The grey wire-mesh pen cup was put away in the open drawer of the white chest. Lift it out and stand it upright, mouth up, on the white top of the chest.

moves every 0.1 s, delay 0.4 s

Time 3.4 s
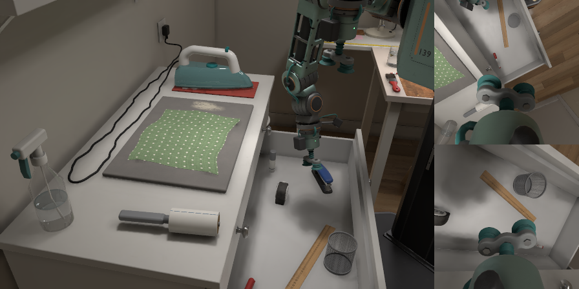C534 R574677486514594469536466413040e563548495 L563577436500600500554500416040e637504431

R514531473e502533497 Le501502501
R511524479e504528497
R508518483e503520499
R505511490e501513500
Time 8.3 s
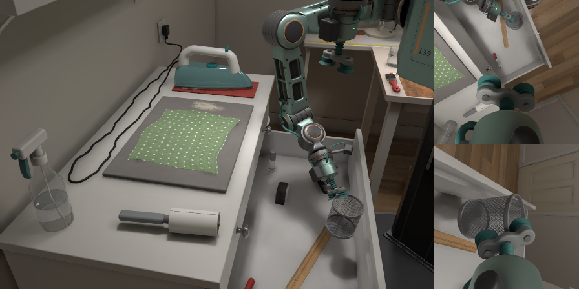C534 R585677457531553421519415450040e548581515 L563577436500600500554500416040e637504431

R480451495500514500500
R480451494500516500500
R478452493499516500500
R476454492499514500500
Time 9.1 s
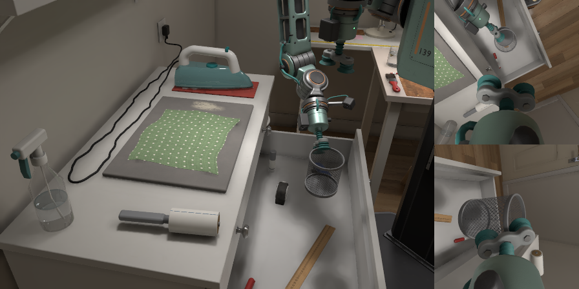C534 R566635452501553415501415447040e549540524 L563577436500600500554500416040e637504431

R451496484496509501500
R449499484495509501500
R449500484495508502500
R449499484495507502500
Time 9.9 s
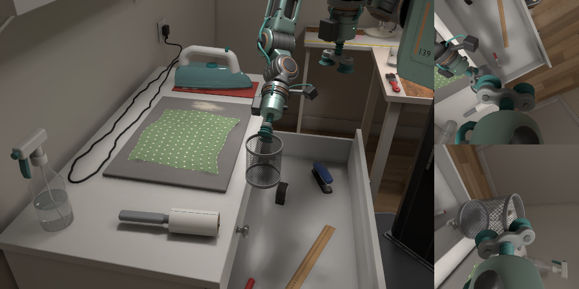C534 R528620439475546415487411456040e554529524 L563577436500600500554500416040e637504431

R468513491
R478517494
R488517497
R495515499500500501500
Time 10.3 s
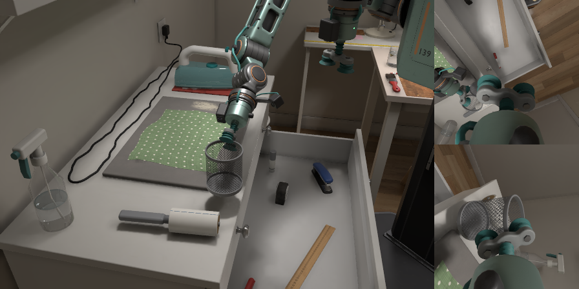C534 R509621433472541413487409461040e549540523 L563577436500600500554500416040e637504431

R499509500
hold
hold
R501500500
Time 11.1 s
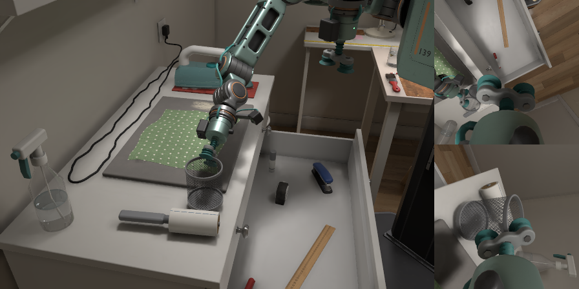C534 R498630430473540412488408462040e546555520 L563577436500600500554500416040e637504431

R500503499
R500504498
R500504498
R500503498
R500502499
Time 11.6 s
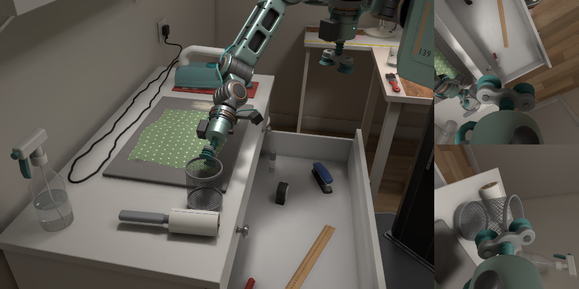C534 R498630430473540412488408462040e546555520 L563577436500600500554500416040e637504431

R500502500
R500503500
R501503500
R501503500
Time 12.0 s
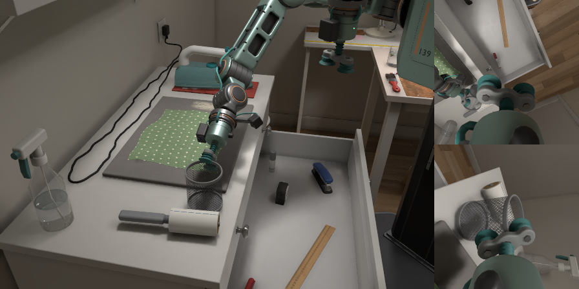C534 R498632429473540412488408462040e546557519 L563577436500600500554500416040e637504431

R500504500
R500499500
hold
hold
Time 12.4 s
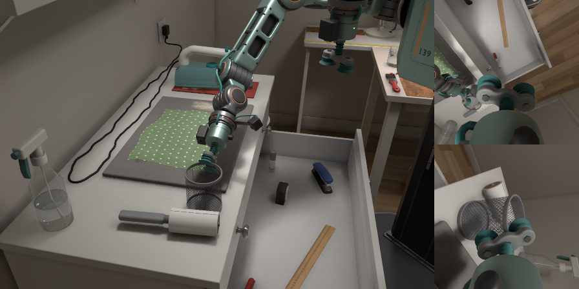C534 R498633429473540412488408462040e546558519 L563577436500600500554500416040e637504431

hold
hold
hold
R500500500508499498500
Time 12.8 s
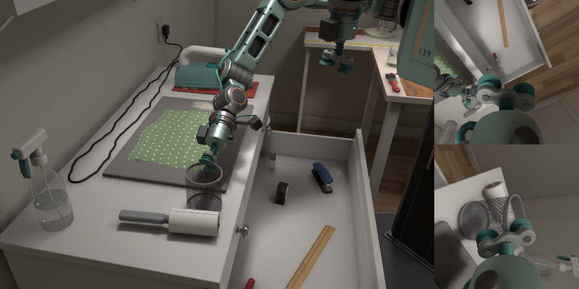C534 R498633429473540412488408462040e546558519 L563577436500600500554500416040e637504431

R500500501516499495500
R500499501518500494500
R501499500518501494500
R500499500519501494500
R500499500519500495500
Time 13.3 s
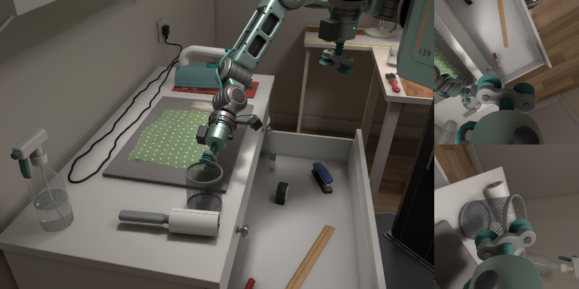C534 R498633429474544414487410458040e547556518 L563577436500600500554500416040e637504431

R500499500519500495500
R500498500518500494500
R500498499519500494500
R500498500518500495500
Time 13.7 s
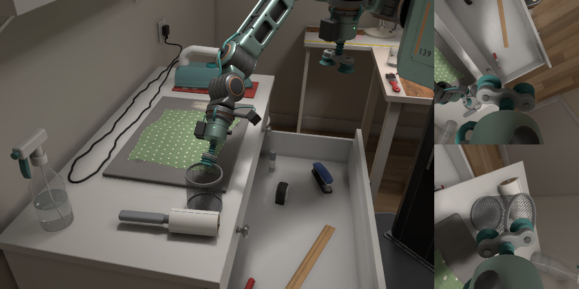C534 R498633429479568430480427435040e551549512 L563577436500600500554500416040e637504431

R501496500516500496500
R501493500513501496500
R501487499
R500481500502500499500
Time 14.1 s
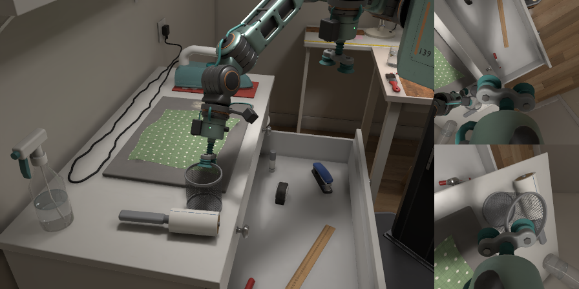C534 R498633430485584448475446419040e556549504 L563577436500600500554500416040e637504431

R501474502500500500500
R501469504498500501500
R503462508497500501500
R504457512496500501500
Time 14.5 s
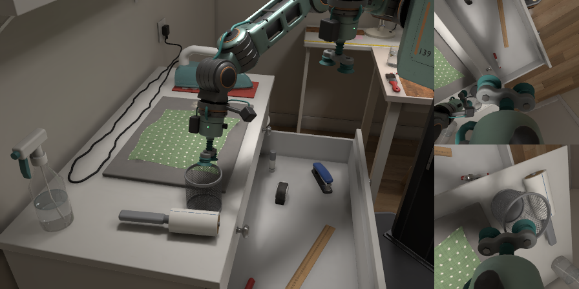C534 R498630429490594468472467410040e559553498 L563577436500600500554500416040e637504431

R505459516496500501500
R506465518496499501500
R505474516497499501500
R504483512498500501500
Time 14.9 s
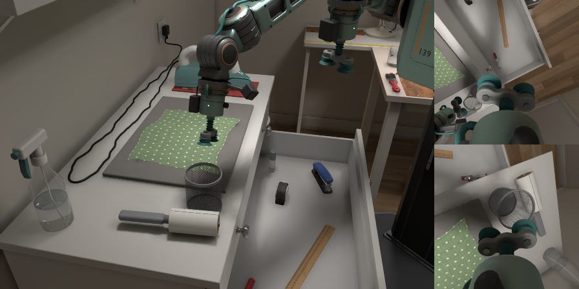C534 R499616431490593466472464411040e560541502 L563577436500600500554500416040e637504431

R502492506
hold
R500500500500500499500
hold
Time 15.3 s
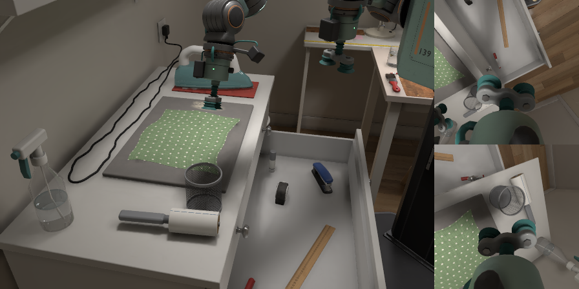C534 R501602437488591461474459413040e563525510 L563577436500600500554500416040e637504431

hold
R500499500
hold
hold
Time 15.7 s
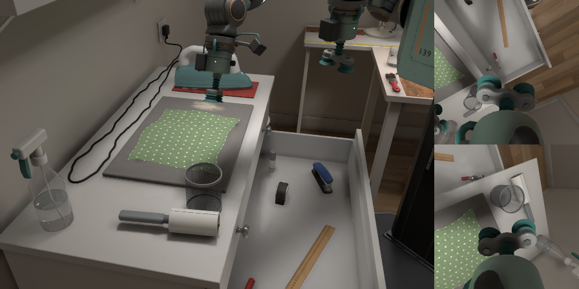C534 R501599440488591460474458413040e564523512 L563577436500600500554500416040e637504431

hold
hold
hold
hold
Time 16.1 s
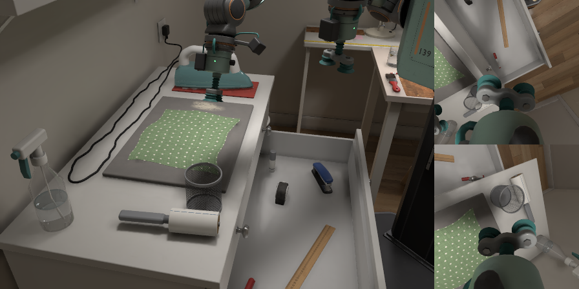C534 R501598440488591459473458413040e564523512 L563577436500600500554500416040e637504431

hold
hold
hold
hold
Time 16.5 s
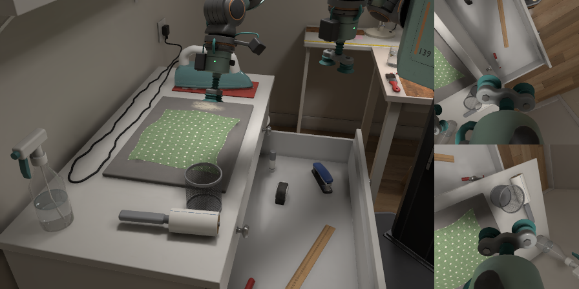C534 R501598440488591459473458413040e564523512 L563577436500600500554500416040e637504431

hold
hold
hold
hold
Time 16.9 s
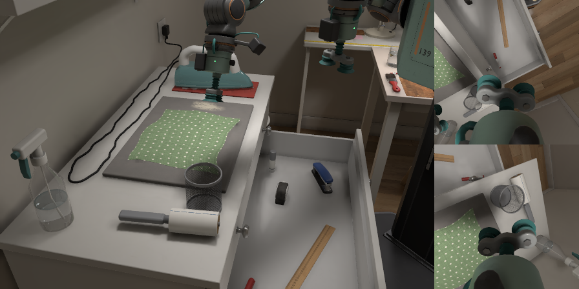C534 R501598440488591459473458413040e564523512 L563577436500600500554500416040e637504431

done
